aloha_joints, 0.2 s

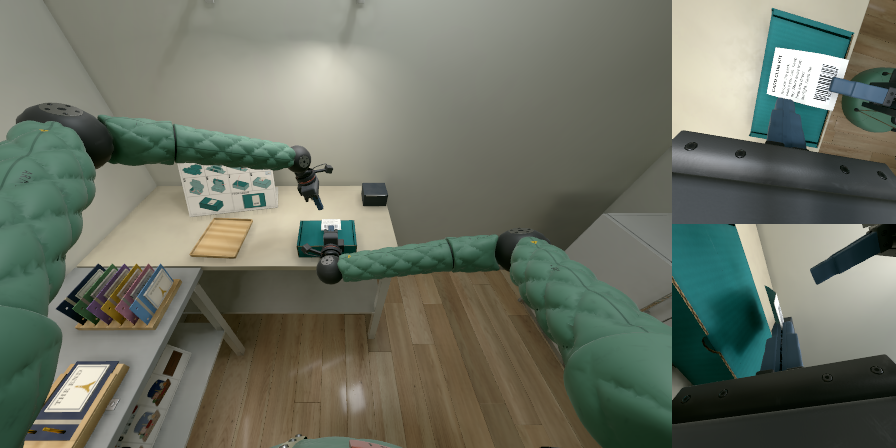R joints 65 28 -103 109 -24 -86 14, 783 19 931, 99 1 -13, 13 0 99, 0. L joints 98 30 -117 89 109 -53 -39, 858 62 982, 1 -31 -95, -100 -2 0, 0. Torso joints 777. Base. Head 0 42. Camera 150 1 1542, 74 0 -68, 0 -100 0
[1.704, 0.529, -2.034, 1.551, 1.907, -0.920, -0.684, 0.00, 1.129, 0.482, -1.793, 1.899, -0.417, -1.493, 0.242, 0.00, 0.777, 0.000, 0.000, 0.000, -0.001, 0.734]

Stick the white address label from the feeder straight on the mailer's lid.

[1.704, 0.529, -2.034, 1.551, 1.907, -0.920, -0.683, 0.00, 1.114, 0.476, -1.794, 1.880, -0.424, -1.486, 0.249, 0.00, 0.777, 0.000, 0.000, 0.000, 0.002, 0.734]
